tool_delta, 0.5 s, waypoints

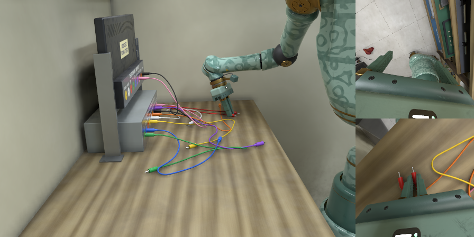R 199 435 1393, 33 93 -19, -51 0 -86, 11. L 506 345 509, 0 100 0, -77 0 64, 110. Base. Camera 1230, -1 31 95, 100 5 0

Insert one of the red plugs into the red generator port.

R515540431484500539489 L500500500 B500500500
